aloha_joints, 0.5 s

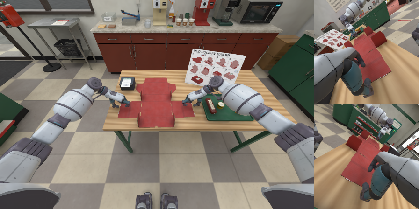R joints 54 47 -52 79 101 -70 -78, 663 -258 27, 0 9 -100, -2 100 9, 29, tips 24 24 134, 24 92 135, 8 54 93. L joints 43 41 -32 80 91 -79 -77, 651 272 25, 0 -11 -99, -1 99 -11, 29, tips 24 -24 134, 25 -92 135, 9 -55 93. Torso joints 543. Base. Head 0 52. Camera 137 0 715, 62 0 -79, 0 -100 0
[0.751, 0.719, -0.561, 1.403, 1.582, -1.378, -1.337, 0.24, 0.024, -0.024, 0.134, 0.025, -0.092, 0.135, 0.009, -0.055, 0.093, 0.944, 0.813, -0.911, 1.383, 1.764, -1.214, -1.356, 0.24, 0.024, 0.024, 0.134, 0.024, 0.092, 0.135, 0.008, 0.054, 0.093, 0.543, 0.000, 0.000, 0.000, 0.001, 0.908]

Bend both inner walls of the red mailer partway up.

[0.738, 0.703, -0.568, 1.365, 1.564, -1.355, -1.379, 0.25, 0.024, -0.024, 0.134, 0.025, -0.092, 0.135, 0.009, -0.054, 0.093, 0.925, 0.789, -0.912, 1.337, 1.754, -1.202, -1.395, 0.24, 0.024, 0.024, 0.134, 0.025, 0.092, 0.135, 0.008, 0.054, 0.093, 0.543, 0.000, 0.000, 0.000, 0.002, 0.908]
